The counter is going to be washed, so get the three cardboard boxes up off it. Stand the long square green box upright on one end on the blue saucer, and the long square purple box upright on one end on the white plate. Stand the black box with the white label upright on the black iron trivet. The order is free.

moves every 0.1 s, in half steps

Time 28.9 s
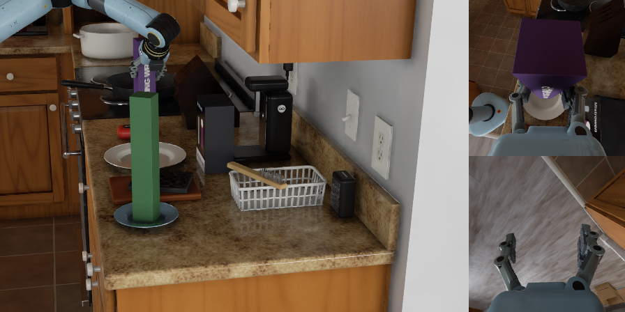C519 R369715544499600500553500585104e304676585 L442626771471564571593501537048e389566762

R498466500e498464500 Le509474498
R498462500e498460500 Le509472496
R498464500e498460500 Le509470496
R500466500e500464500 Le507474495
R500472500e500470500 Le507476495
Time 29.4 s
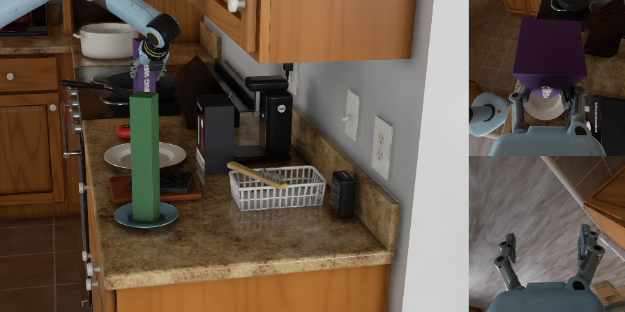C519 R368706544499600500553500585104e304666585 L442626771471564571593501537048e391559761

R500478500e500478500 Le505482497
R498486500e500486500 L498496500
hold
hold
hold
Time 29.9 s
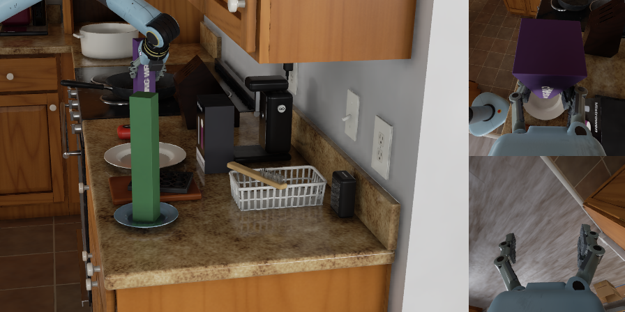C519 R368703544499600500553500585104e303663585 L442626771471565571593501537048e392556760

L498510498502500498500
L497524495
R500500500 L499534496
L498536498
L498532500
